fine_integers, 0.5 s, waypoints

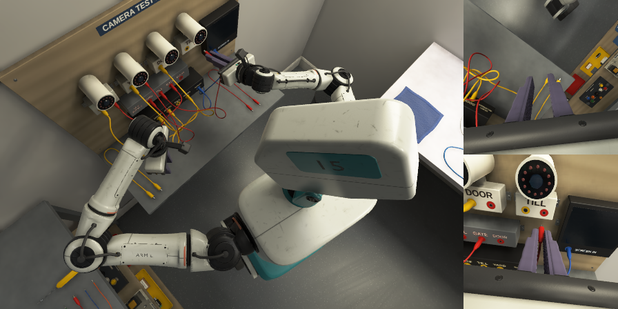R 643 -57 284, 91 23 -36, 24 -97 -1, 10. L 358 267 243, 0 1 -100, -85 53 0, 26. Base. Camera 53 242 1038, 27 -21 -94, -51 -86 4
64291,-5666,28369,-24571,-2887,-16932,1029,35772,26686,24260,-15279,27425,86,2612,0,0,0

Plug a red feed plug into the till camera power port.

67773,-4962,28384,-24594,-2950,-16987,0,35777,26684,24259,-15276,27440,93,2611,-7,-3,-1
